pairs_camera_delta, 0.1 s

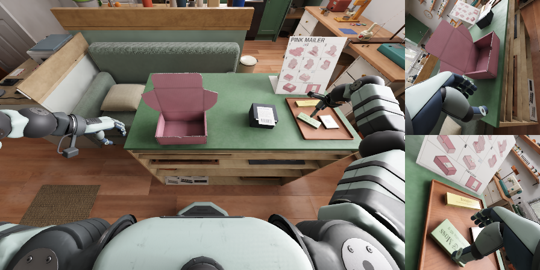R 572 -122 685, 0 54 84, 69 -61 39, 71, tips 12 -2 104, 18 81 105, 3 81 105, -10 82 102. L -318 10 499, 0 53 85, -64 65 -41, 36, tips 13 -15 104, 17 -64 105, 3 -64 105, -11 -64 102. Base. Head 0 57. Camera 1441, 0 -54 -84

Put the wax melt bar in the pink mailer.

R: position x=-2 y=-1 z=-1 rotation rx=+0.0 ry=+0.0 rz=-0.1 thumb thumb_x=+0 thumb_y=+0 thumb_z=+0 index index_x=+0 index_y=+0 index_z=+0 middle middle_x=+0 middle_y=+1 middle_z=+0 ring ring_x=+0 ring_y=+0 ring_z=+0 | L: position x=-2 y=+1 z=+1 rotation rx=-0.1 ry=+0.1 rz=-0.1 grip=-1 thumb thumb_x=+0 thumb_y=+0 thumb_z=+0 index index_x=+0 index_y=+0 index_z=+0 middle middle_x=+0 middle_y=-1 middle_z=+0 ring ring_x=+0 ring_y=+0 ring_z=+0 | base forward=+0 left=+0 turn_left=+0.0
